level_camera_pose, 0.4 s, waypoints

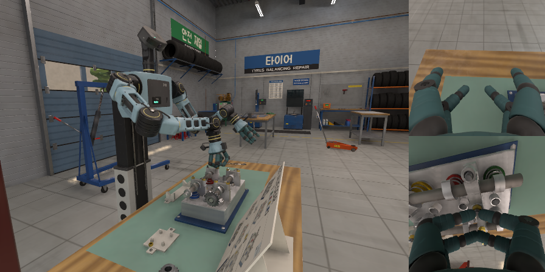R 75 322 939, 19 97 -13, 56 0 83, 3, tips 19 -9 109, 19 10 110, -19 5 106, -19 -4 106. L 273 218 1140, 66 71 -26, -38 2 -92, 112, tips 19 66 131, 19 -66 131, -19 -22 132, -19 23 131. Base. Camera 463, 0 17 99, 100 1 0
R519580485519597487556500583003t500500500i500500500m500500500r500500500 L568554535566571474462502408112t500500500i500500500m500500500r500500500 B500500500

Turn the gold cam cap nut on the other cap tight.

R514581482498597476600500494000t500518482i500476472m500481478r500519479 L568555535566571474462502408112t500500499
